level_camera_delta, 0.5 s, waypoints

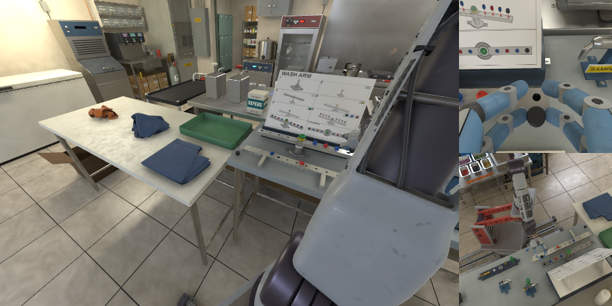R 505 375 553, 38 64 67, 87 0 -48, 14, tips 18 -15 147, 18 15 147, -18 18 147, -18 -17 147. Base. Head -31 37. Camera 1388, 0 60 80, 100 0 0

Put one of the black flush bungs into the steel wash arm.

R520515533500500500501t500500500i500500500m500491497r500508497 B500500500
